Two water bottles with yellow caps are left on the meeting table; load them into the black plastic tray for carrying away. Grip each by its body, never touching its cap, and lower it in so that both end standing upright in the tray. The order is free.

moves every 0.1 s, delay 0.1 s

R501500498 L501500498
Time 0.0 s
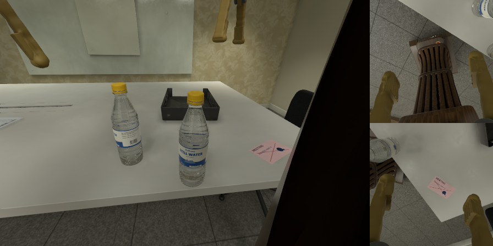C526 R527493347501600499561500579100e516402280 L444503288500600500561500579100e422440215

R499501500501499501500
R495504503502497502500
R486510507504493505500
R477516510506489509500
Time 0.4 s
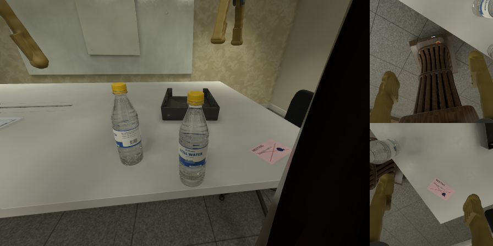C526 R526494348500600500559500580100e516402280 L443503288500600500561500579100e422440214

R470522513507485512500
R466525513508483514500
R464526512508482516500
R464525510508482517500e523507538
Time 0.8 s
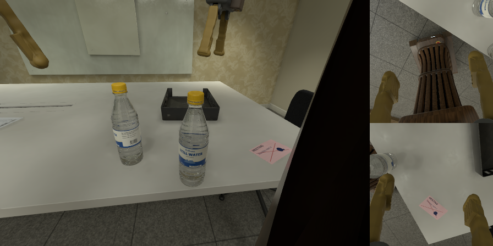C526 R516501352487599506546501589100e521401285 L443503288500600500561500579100e422440215

R465524507507481517500
R466524504506481517500
R467524501505481518500
R468523498505482518500
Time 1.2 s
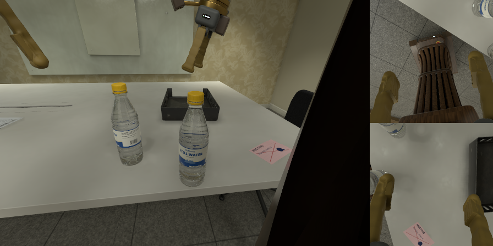C526 R505510354468594508526501597100e533401295 L443503288500600500561500579100e422440214

R470522494504482518500
R472521491503481518500
R473519487501481518500
R475519485500481519500
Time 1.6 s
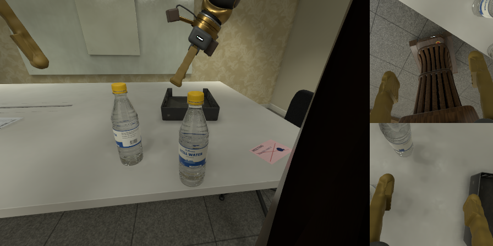C526 R494517353449586502505501600100e549408309 L443503288500600500561500579100e421440214

R477518481499482518500
R479517477499482518500e518548540
R482515473498482517500e512547535
R484514469497482517500e507546531
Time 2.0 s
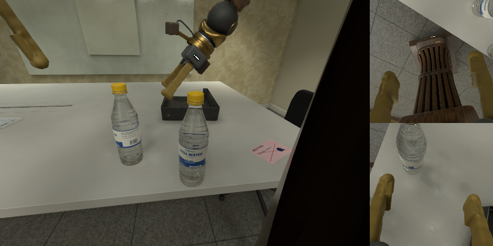C526 R487523348436576491487501599100e562421321 L443503288500600500561500579100e421440214

R488511471497485515500
R493508476497489511500
R497504484498493507500
hold
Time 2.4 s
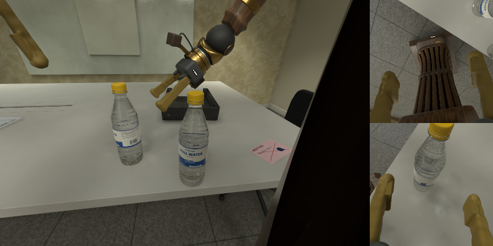C526 R482527338426563475469500595100e568433328 L443503288500600500561500579100e421440214

hold
hold
hold
hold
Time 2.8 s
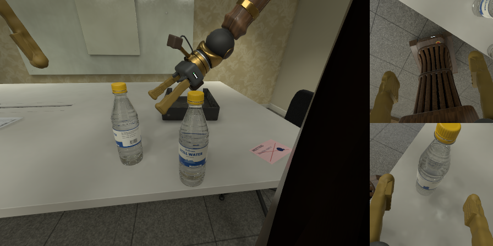C526 R481528337426561473466500594100e569435329 L443503288500600500561500579100e422440214

R503498499
R504498499
R504498498
hold
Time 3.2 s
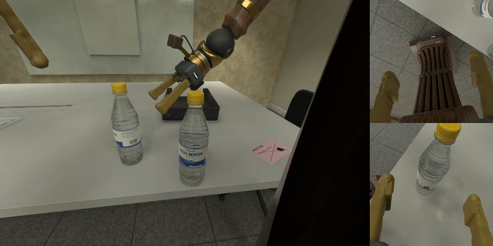C526 R481528337426561473466500594100e569435329 L443503288500600500561500579100e422440214

R503498499
hold
hold
R496503497
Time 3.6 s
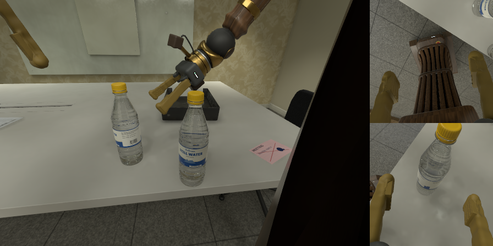C526 R482528337426561473466500594100e570435329 L443503288500600500561500579100e422440215

R488509495
R475520491
R464528487
R458532485
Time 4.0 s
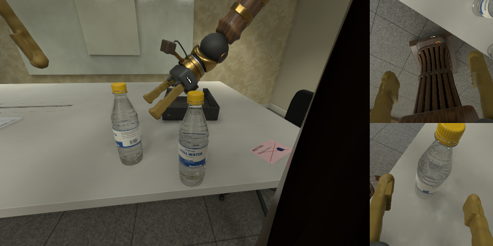C526 R478530336426561473466500594100e567438331 L443503288500600500561500579100e422440215

R458532484
R466526487
R476519489
R487510493
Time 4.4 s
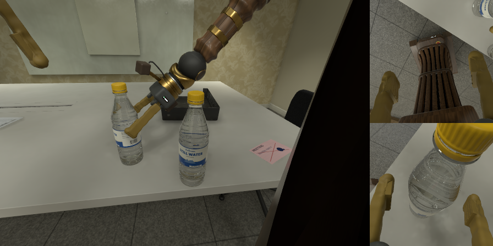C526 R464541331426562473466500594100e558449337 L443503288500600500561500579100e422440214

hold
hold
R502500500500500500460
R502500500500500500460
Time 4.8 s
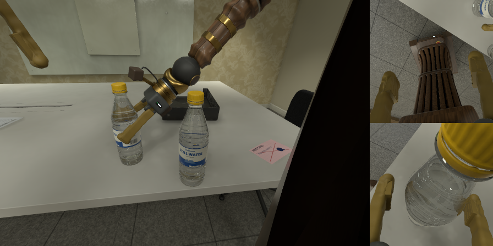C526 R460543330426561473466500594099e556453338 L443503288500600500561500579100e422440214

R502500500500500500463
R502499499
hold
hold
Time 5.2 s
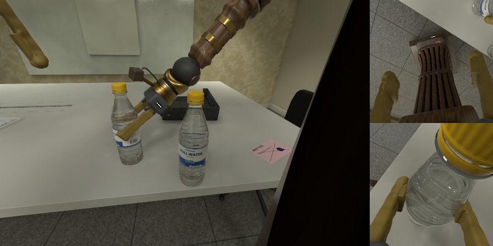C526 R460544330426561473466501594062e556453338 L443503288500600500561500579100e422440214

hold
R502499499501500500495
hold
hold
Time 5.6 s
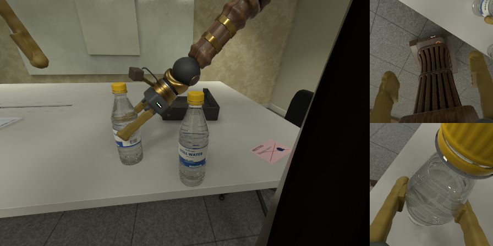C526 R460544330426561473466500594061e556453338 L443503288500600500561500579100e422440214

hold
R502492500
R502484500e482486497
R502470500e483474493
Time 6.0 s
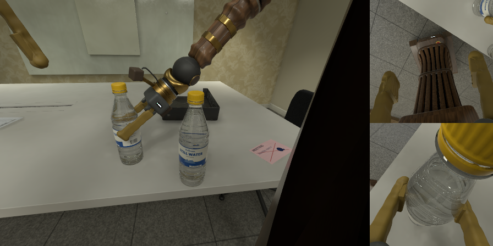C526 R461543330426561473466500594061e556453338 L443503288500600500561500579100e422440214

R502460499e483465490
R502459499e484467489
R502466500e485474491
R503478500e483484494
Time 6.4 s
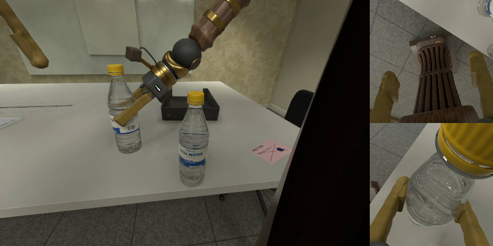C526 R461532330426562473466500594061e556444335 L443503288500600500561500579100e422440214

Re483493498
R502494499
hold
hold
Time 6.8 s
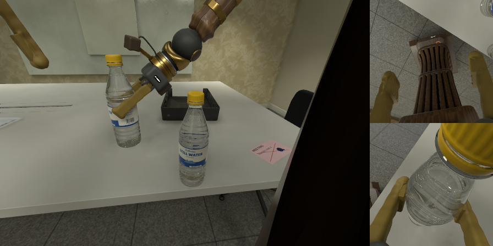C526 R461529330426561473466500594061e556439334 L443503288500600500561500579100e422440214

hold
R505496506500502500500
R507493515500503500500
R512489530500505500500
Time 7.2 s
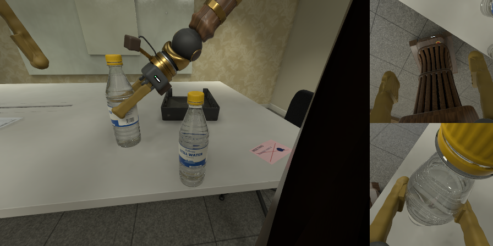C526 R461529330426561473466500594061e557440334 L443503288500600500561500579100e422440214

R516485543500507500500e488492497
R521484554500510500500e489492497
R523484561501511500500e488494498
R524485565501512500500e487498500
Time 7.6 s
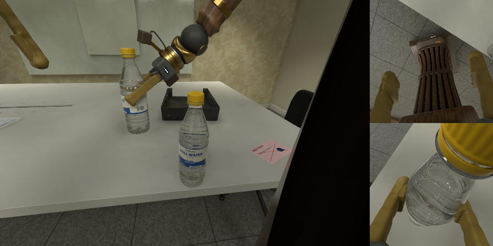C526 R465525344424561479474501597061e558436332 L443503288500600500561500579100e422440214

R525486566501512500500e485502502
R526487566501512500500e484507505
R527489566501512500500e483511507
R528492566501513500500e481516510
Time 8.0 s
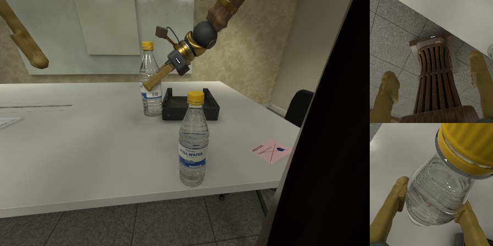C526 R472521366422561489487500599061e559435331 L443503288500600500561500579100e422440214

R528494566501513500500
R528496566500513500500
R528498565500513500500
R529502564501512500500
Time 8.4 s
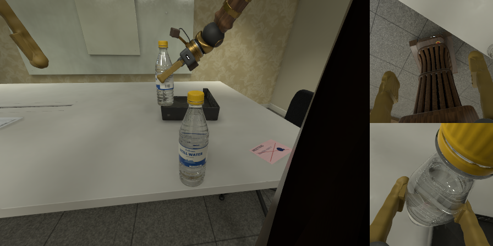C526 R480520385421561498499501600061e558438333 L443503288500600500561500579100e422440214

R529506562501512500500
R527514556501511500500
R524522548501510500500
R519532535501508500500
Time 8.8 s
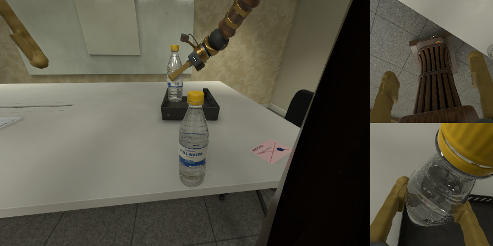C526 R489524407421561509512501599061e555448337 L443503288500600500561500579100e422440214

R514539522501506500500
R509539509
R506533501
R504524497
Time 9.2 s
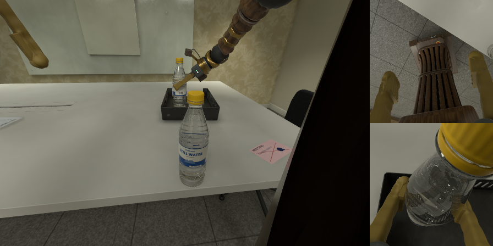C526 R492536416422561514518500598061e551464340 L443503288500600500561500579100e422440214

R503516495
R503508495
R502503495500501500539
hold
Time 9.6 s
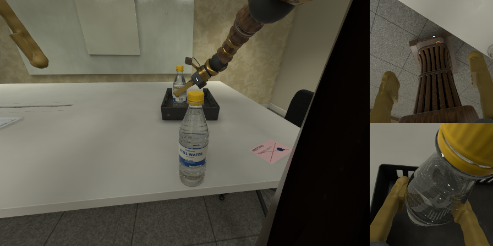C526 R493542416422561514518500598061e550471341 L443503288500600500561500579100e422440214

hold
hold
R503498496
hold
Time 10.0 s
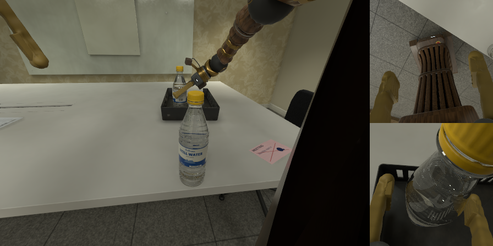C526 R492543416422561514519501598100e549471341 L443503288500600500561500579100e422440214

hold
hold
hold
hold
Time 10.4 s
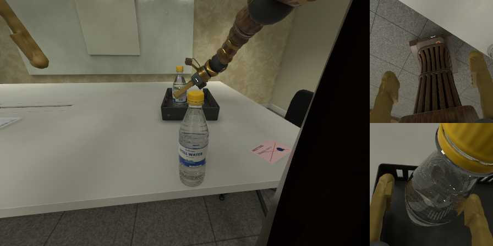C526 R493543416422561514519501598100e549471341 L443503288500600500561500579100e422440214

R501497495
hold
hold
hold
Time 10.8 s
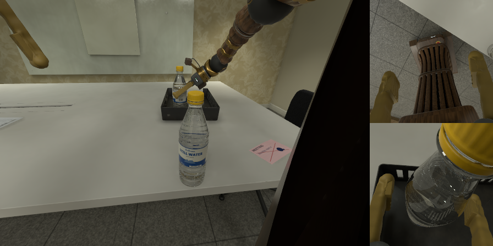C526 R492543416422561514519501598100e549471341 L443503288500600500561500579100e422440214

hold
R509494495
R518490493
R533484488501499499500e510489501
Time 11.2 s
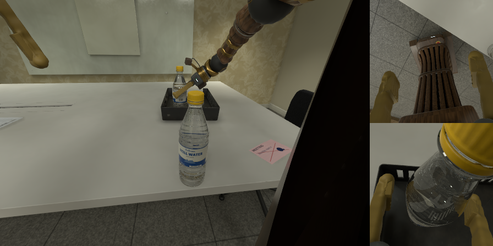C526 R493542416422561514519501598100e549471341 L443503288500600500561500579100e422440214

R544480481501497499500e519479498
R548480467501492500500
R546482453500487500500
R540487440500482501500
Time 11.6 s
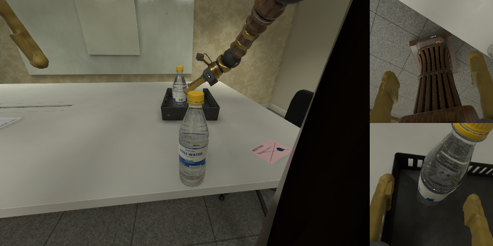C526 R505538410422561512514500599100e559462340 L443503288500600500561500579100e422440215

R533489432500478501500e524479491
R526492426500475501500
R522492424500474501500
R518493423499474501500
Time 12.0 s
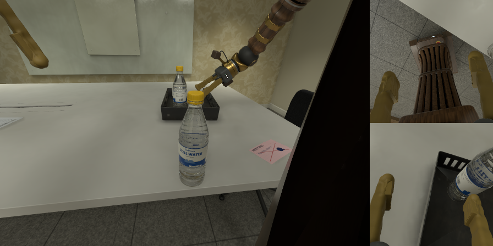C526 R515535390420560494492499600100e572453335 L443503288500600500561500579100e422440215

R516493423499474501500
R513493423499473500500
R511493423500473500500
R508493423500473500500e488481497
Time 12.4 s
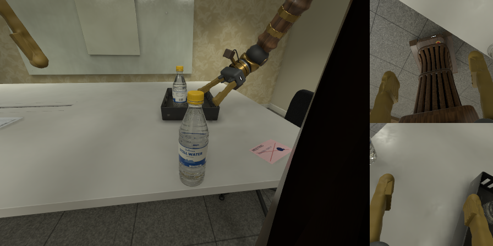C526 R519534369424559475468500595100e577445331 L443503288500600500561500579100e422440215

R506493423499474501500e486483498
R504492425499474501500e484485499
R503493430499476501500e483487499
R502493443499480500500
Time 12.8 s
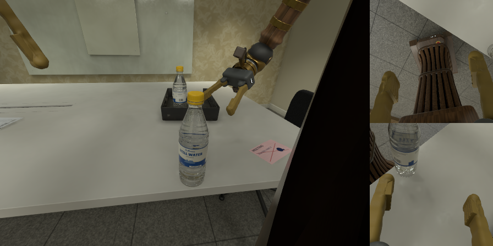C526 R520532343434559452441499581100e577437328 L443503288500600500561500579100e422440215

R501495457499485500500
R501496474
hold
R502498495500498500500
